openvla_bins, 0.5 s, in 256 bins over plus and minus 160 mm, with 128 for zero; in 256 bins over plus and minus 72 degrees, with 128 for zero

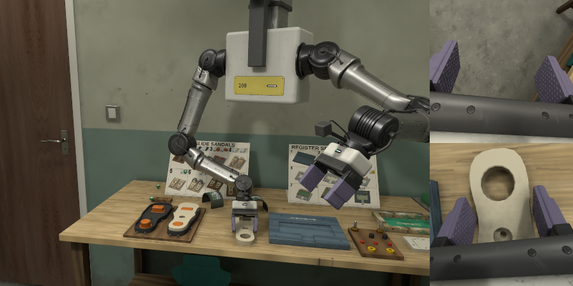R 113 326 1213, -3 88 -47, -100 -2 4, 71. L 221 100 670, -63 77 1, -21 -18 96, 94. Base. Camera 576, 1 -98 -19

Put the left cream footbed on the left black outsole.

127 113 125 128 128 128 155 128 128 128 128 128 128 255 128 128 128
